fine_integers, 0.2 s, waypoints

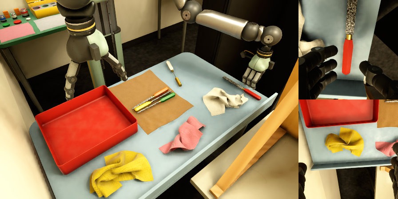R 548 -307 363, 0 0 -100, 0 100 0, 126, tips 0 -75 145, 23 74 147, 0 74 147, -23 74 147. L 660 399 75, 5 0 -100, -1 100 0, 34, tips 0 27 145, 23 -25 147, 0 -25 147, -23 -25 147. Base. Camera 974 -440 714, -58 41 -70, 60 80 -2
54832,-30723,36285,5,-31399,-12,12610,0,-7531,14509,2303,7363,14674,0,7363,14674,-2303,7363,14674,66039,39944,7547,-160,30960,8,3386,0,2651,14530,2303,-2470,14676,0,-2505,14688,-2303,-2469,14697,0,0,0

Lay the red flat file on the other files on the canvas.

54832,-30824,36266,3,-31406,-11,12610,0,-7528,14510,2303,7360,14675,0,7360,14675,-2303,7360,14675,66547,40241,5419,-171,31231,43,3404,0,2633,14524,2303,-2404,14665,0,-2479,14681,-2303,-2403,14687,0,-4,-3
